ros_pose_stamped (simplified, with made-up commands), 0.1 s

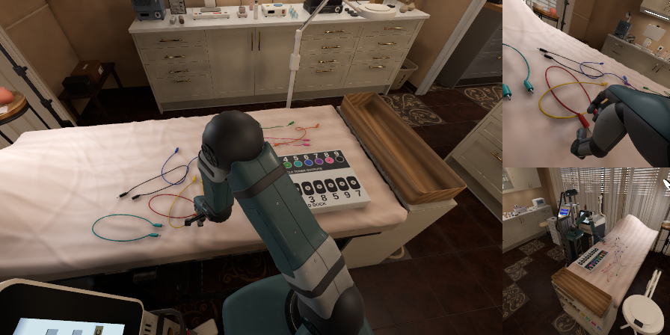R 472 273 24, -3 32 -95, 99 12 0, 21, tips 17 22 107, 17 72 108, 6 44 75. Base. Head -12 49. Camera 16 156 798, 64 -14 -75, -21 -98 0
pose: {position: {x: 0.4717, y: 0.2727, z: 0.0243}, orientation: {x: -0.654, y: -0.738, z: -0.111, w: 0.122}}
gripper: {position: 0.0207}
thumb: {thumb_x: 0.0166, thumb_y: 0.0222, thumb_z: 0.1068}
index: {index_x: 0.0168, index_y: 0.0724, index_z: 0.1079}
middle: {middle_x: 0.0062, middle_y: 0.0436, middle_z: 0.0746}
base: {forward: 0.0000, left: 0.0000, turn_left: 0.000}
head: {pan: -0.214, tilt: 0.854}

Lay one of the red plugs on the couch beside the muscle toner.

pose: {position: {x: 0.4816, y: 0.2758, z: 0.0151}, orientation: {x: -0.642, y: -0.753, z: -0.096, w: 0.110}}
gripper: {position: 0.0162}
thumb: {thumb_x: 0.0171, thumb_y: 0.0259, thumb_z: 0.1057}
index: {index_x: 0.0173, index_y: 0.0682, index_z: 0.1069}
middle: {middle_x: 0.0062, middle_y: 0.0436, middle_z: 0.0736}
base: {forward: 0.0002, left: 0.0000, turn_left: 0.000}
